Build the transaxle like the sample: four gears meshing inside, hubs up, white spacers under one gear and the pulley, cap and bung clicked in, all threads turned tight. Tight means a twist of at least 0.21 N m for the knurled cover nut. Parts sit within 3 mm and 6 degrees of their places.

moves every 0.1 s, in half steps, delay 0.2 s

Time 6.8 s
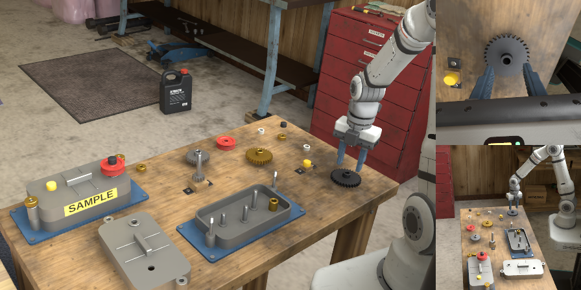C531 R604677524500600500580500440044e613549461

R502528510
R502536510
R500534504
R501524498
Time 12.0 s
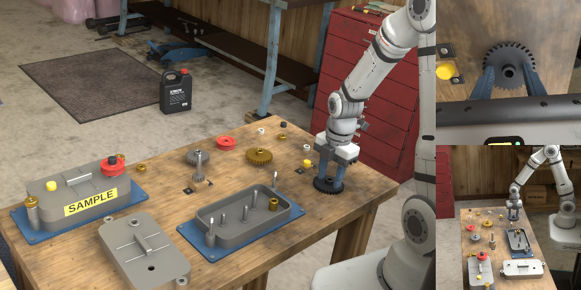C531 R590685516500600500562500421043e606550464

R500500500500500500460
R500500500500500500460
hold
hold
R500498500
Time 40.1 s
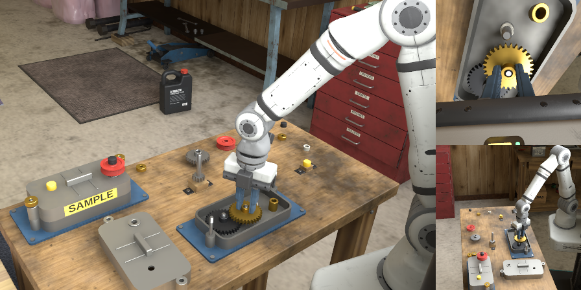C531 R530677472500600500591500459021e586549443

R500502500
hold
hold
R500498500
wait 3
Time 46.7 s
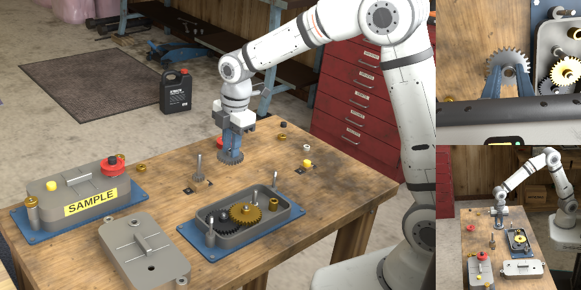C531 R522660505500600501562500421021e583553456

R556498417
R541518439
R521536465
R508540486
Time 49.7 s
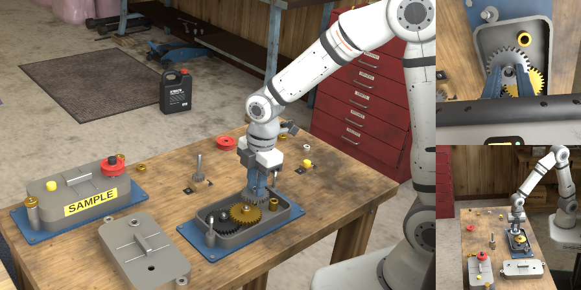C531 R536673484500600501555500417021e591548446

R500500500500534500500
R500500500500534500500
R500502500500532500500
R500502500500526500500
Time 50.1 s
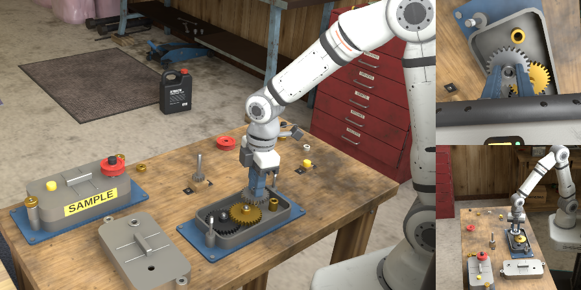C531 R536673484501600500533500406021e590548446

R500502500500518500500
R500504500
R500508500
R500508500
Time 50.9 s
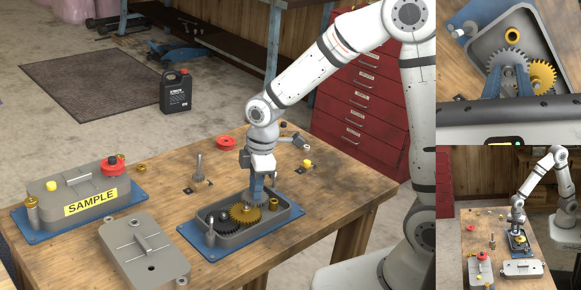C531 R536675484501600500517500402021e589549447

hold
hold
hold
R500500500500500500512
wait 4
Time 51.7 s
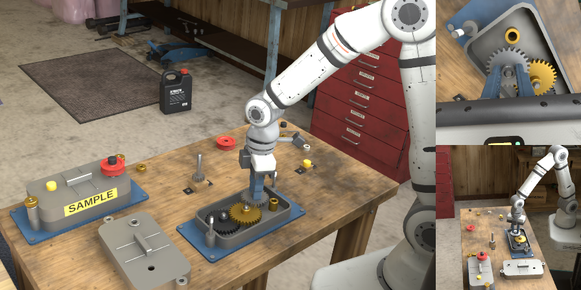C531 R536675484501600500517500402026e589549447

hold
R500492500
R498478499500498500500
R494460504502490501500
R483448510500476500500
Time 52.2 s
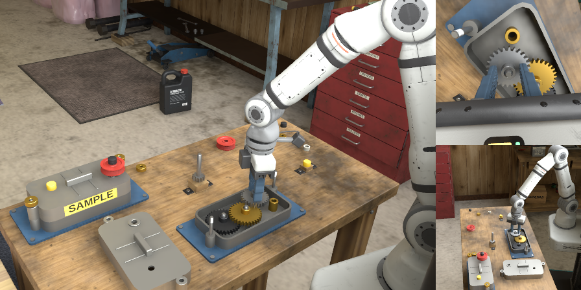C531 R536675484501600500517500402033e589549447

R471444518500464500500
R461450527500460500500
R455458531500460500500
R449464533500460500500
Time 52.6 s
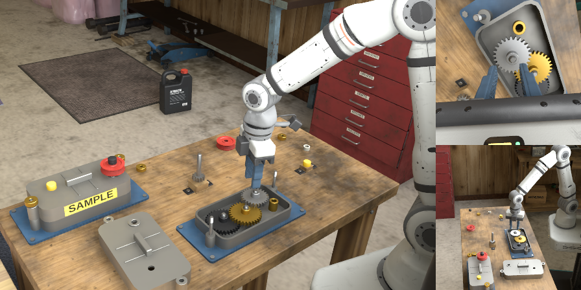C531 R533665486500600500532500405033e592547445

R446470536500460500500
R446474536500460500500
R445478538500460500500
R443480537500460500500
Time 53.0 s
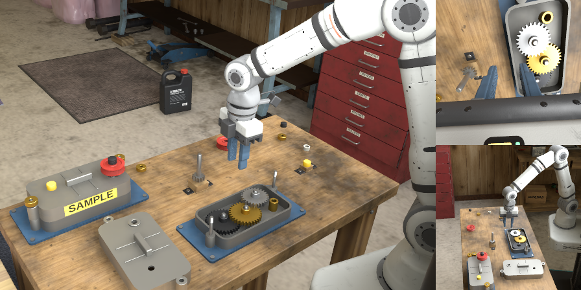C531 R523657493500600501557500418033e588549447

R441484538500460500500
R441492538500460500500
R446504536500462500500
R455520529500464500500
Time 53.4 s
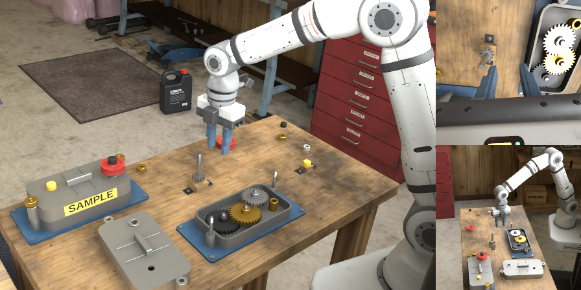C531 R511653501501600500578500438033e580554453

R470528520499470502500
R485524509499482502500
R497514503
hold
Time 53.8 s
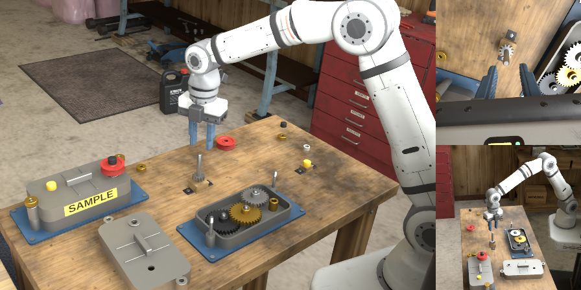C531 R501657507501600500592499460033e572559458

hold
hold
R501514498
R501532498
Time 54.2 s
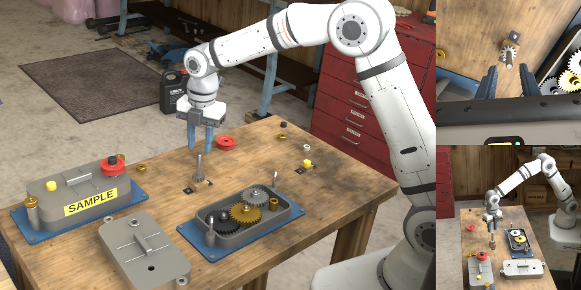C531 R501658507500600500593500462033e571560459

R501544498
R501544498
R501530498
R500518500
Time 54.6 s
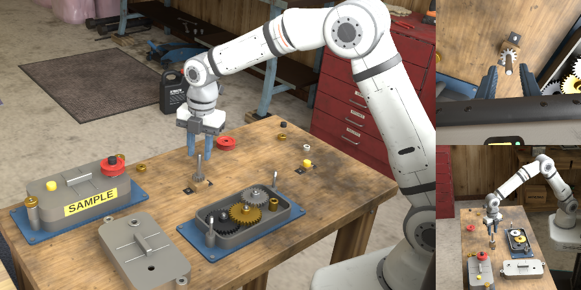C531 R501665507500600500593500462033e570561460

hold
hold
hold
hold
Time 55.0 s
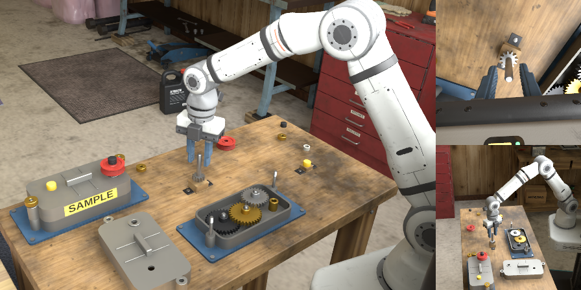C531 R501669507500600500593500462033e568563461

hold
R500500500500500500467
hold
hold
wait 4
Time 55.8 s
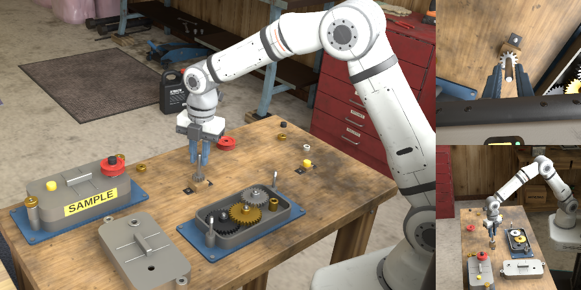C531 R501669507500600500593500462015e568563461

hold
R501490498
R501474498
R500456500
R500444500
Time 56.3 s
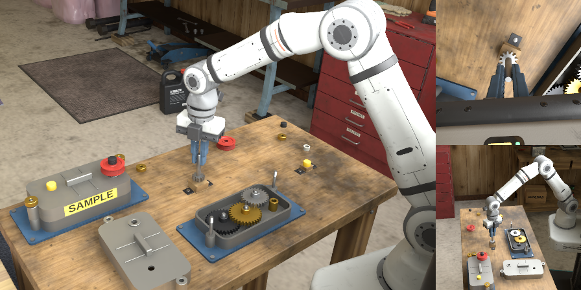C531 R501668507500600500593500462011e568563461

R510442496500498500500
R530442486
R555450471500496500500
R580460459500496500500
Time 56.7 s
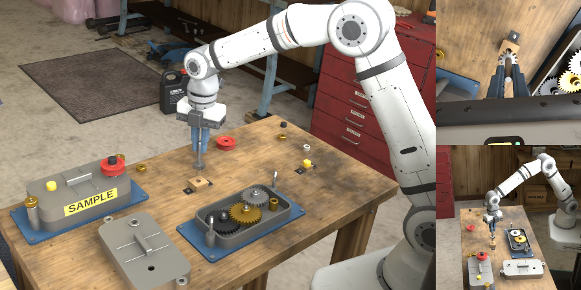C531 R502658506500600500593500463011e572560458

R598472452500494500500
R604482448501494498500
R605490446501494498500
R605496446500494500500
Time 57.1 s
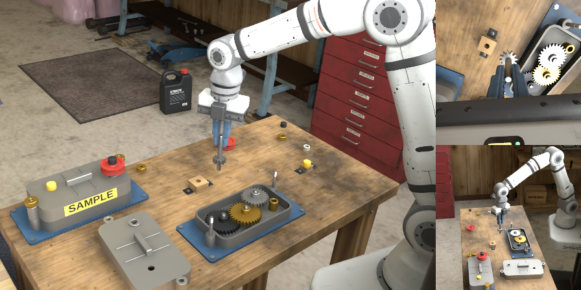C531 R516650499500600500594500465011e586551450

R601504451
R593516454498496499500
R569530464499496497500
R541540480
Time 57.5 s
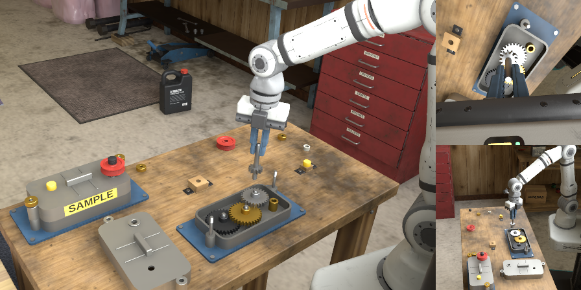C531 R538649489499600501595501469011e603544438

R516540492
R503528499500498500500
R500512500
R500502500500500500500
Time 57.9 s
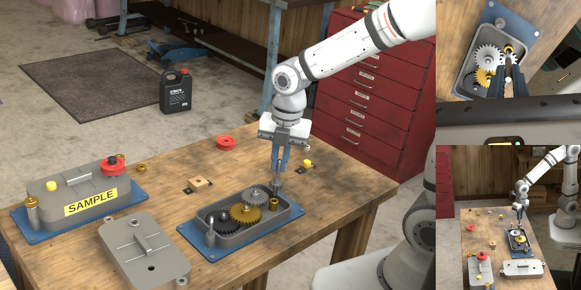C531 R548656484500600500596500471011e607543435

hold
hold
hold
R500500500500504500500
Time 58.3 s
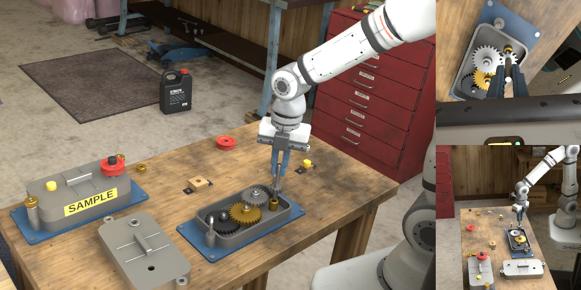C531 R548658484500600500596500471011e606543436

R499502502500510500500
R499504502500514500500
R500506500500516500500
R501506498500518500500
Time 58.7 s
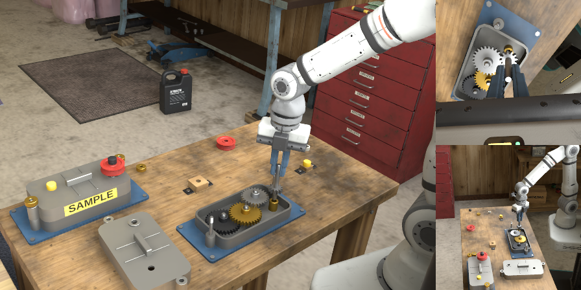C531 R548658484500600500594500467011e606543436

R500506500500518500500
R500508500500514500500
R500510500
R500510500
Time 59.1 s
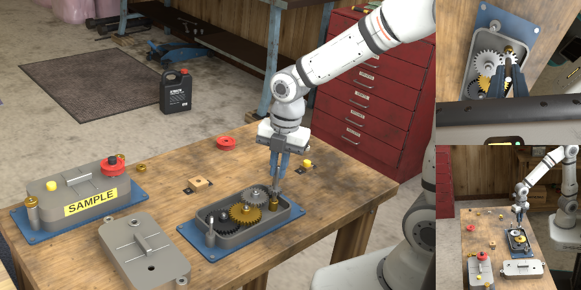C531 R548660484500600500590500456011e605544437

R500510500
R500510500
R500510500
R500510500
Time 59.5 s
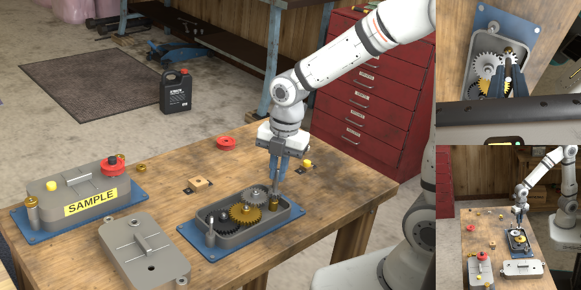C531 R548662484500600500589500454011e604544438

R500510500
R500510500
R500510500
R500508500
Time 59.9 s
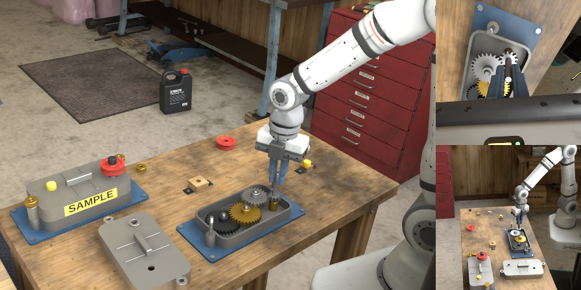C531 R548664484500600500589500454011e603544439

R500504500
hold
hold
R500502500500500500525
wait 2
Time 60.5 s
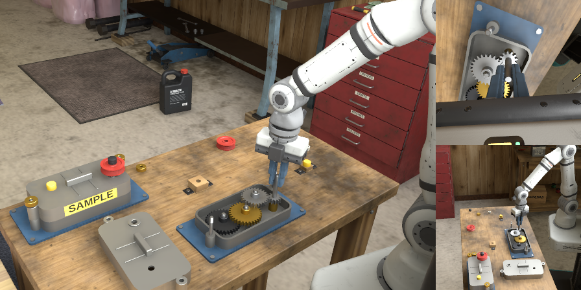C531 R548666484500600500589500454011e602544440

hold
hold
hold
R500490500
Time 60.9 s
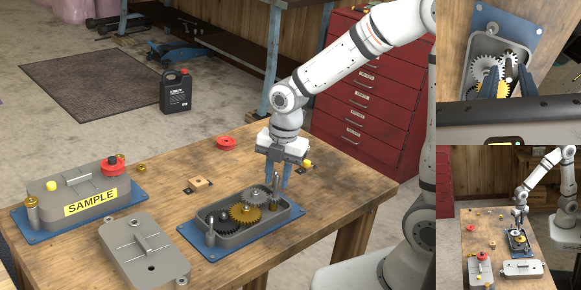C531 R548666484500600500589500454033e602545440

R500470500500498500500
R497448497500492500500
R490430492500482500500
R471434481500476500500
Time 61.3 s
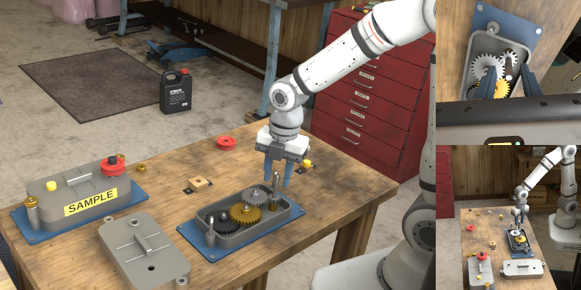C531 R548664484500600500589500455036e603544439

R444458468500472500500
R421488454500470500500
R407508446500466500500
R401516441500464500500
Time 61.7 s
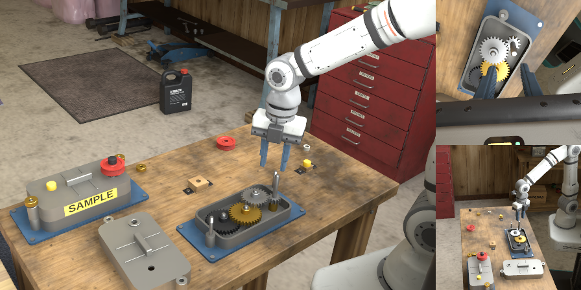C531 R542651480500600501595500469036e607543434

R397520440500464500500
R397520440498464499500
R399520441497464501500
R399520441499464502500
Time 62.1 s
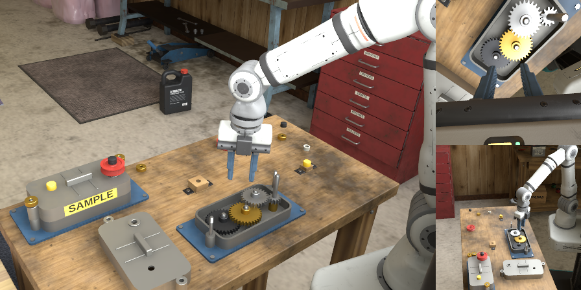C531 R522654468501600501600500493036e595545436

R396520442499464502500
R396520442499464502500
R397520440499464502500
R401522441499464502500
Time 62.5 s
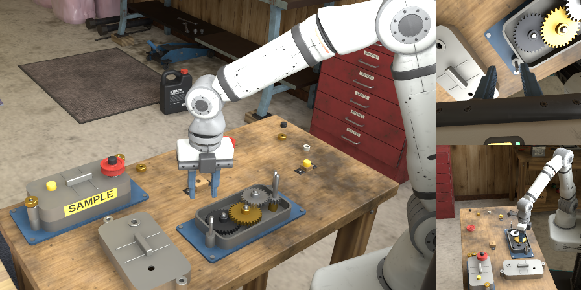C531 R502658456501600501598499519036e579551436

R402528444499464502500
R421538454500468500500
R450548470500474500500
R476544486499484502500
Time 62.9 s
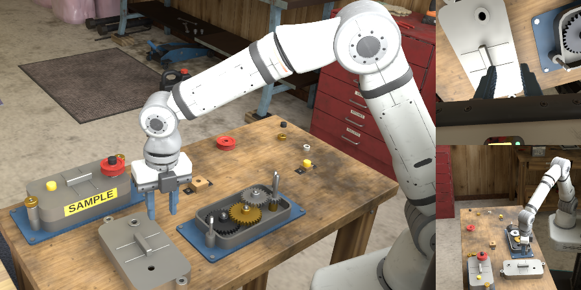C531 R481663444500600501590500543036e563559433

R491528496499492502500
R498514499
hold
hold
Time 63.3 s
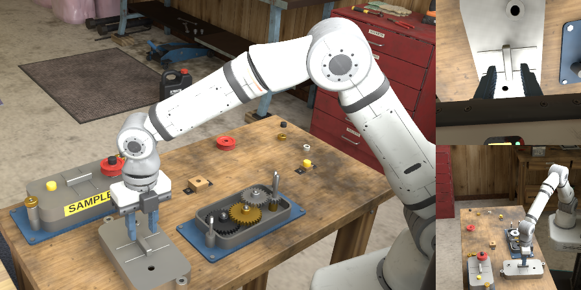C531 R474671439500600501584500555036e555565432

hold
hold
R500512500
R501526498
R501534498
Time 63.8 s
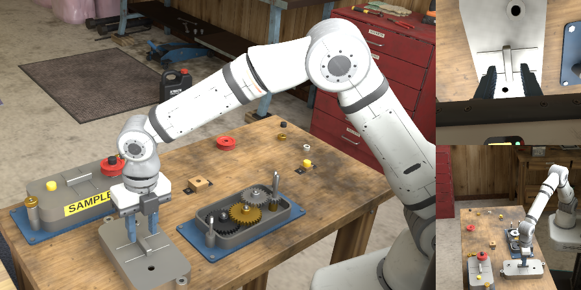C531 R474672439500600501584500555036e555565432

R501530498
R500520500
R500510500
R500504500
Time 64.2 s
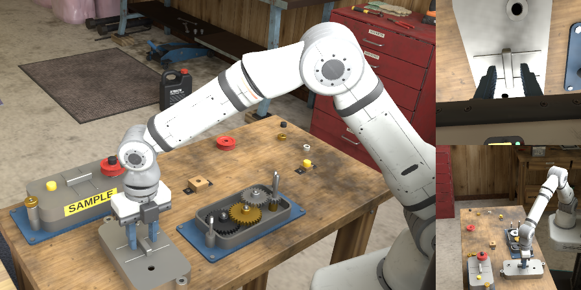C531 R474677439500600501584500555036e552567432

hold
hold
hold
R500498500500500500464
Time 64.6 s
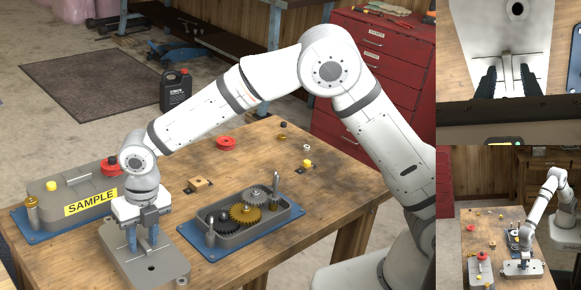C531 R474679439500600501584500555036e552568432

hold
hold
R500500500
hold
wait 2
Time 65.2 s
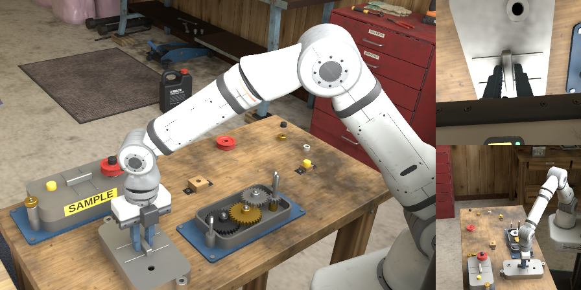C531 R474679439500600501584500555014e552568432

hold
R500490500
R500472500
R503448503500508500500
R510430506499522502500
R521424513499534502500
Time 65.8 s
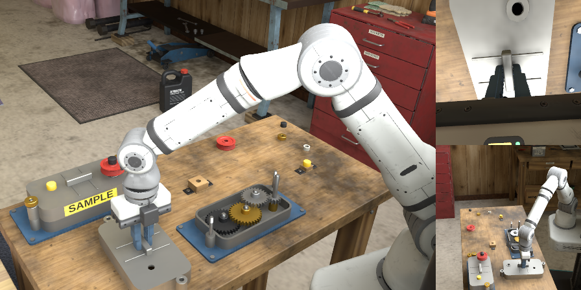C531 R474677439500600501584499555014e552567432

R532426518500538500500
R539434525500540500500
R546444530500540500500
R553452533500540500500
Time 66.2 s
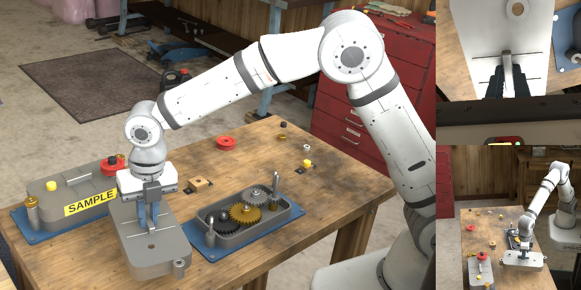C531 R478663441500600500593500536014e561561432

R557456535500538500500
R559462535500538500500
R558468537500538500500
R560472538500540500500
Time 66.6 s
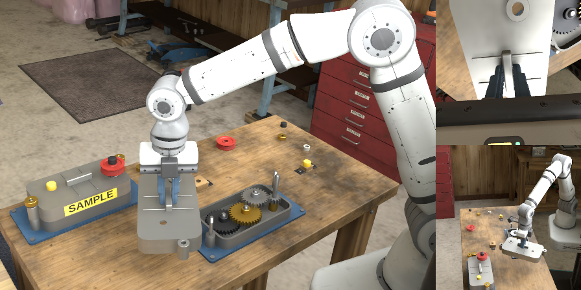C531 R488654448500600500600500508014e572554434

R562474539500540500500
R565476538501538498500
R564478539501538498500
R564482539500538500500
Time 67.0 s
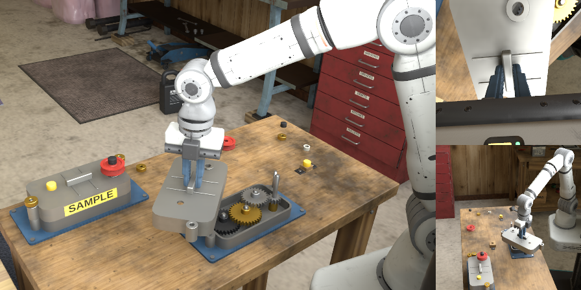C531 R500648456499600500598501479014e583549435

R564484539500538500500
R564488539500540500500
R564494539500540500500
R562504539500538500500
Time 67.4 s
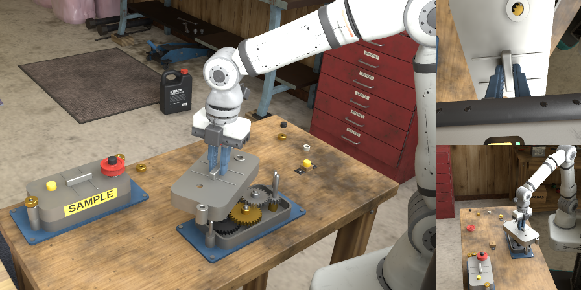C531 R513645465500600500588500453014e593546436

R558518537501538498500
R545532527501534498500
R526546515500526500500
R510542506500516500500
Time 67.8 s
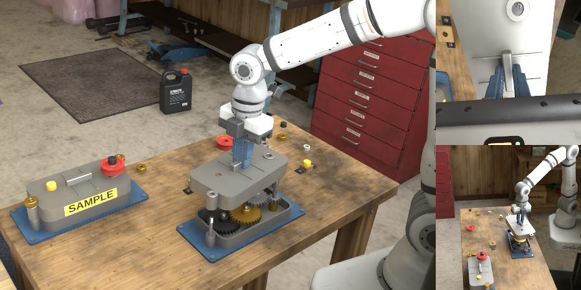C531 R526646473500600500572500430014e600544435

R504526502
R500510500
hold
hold
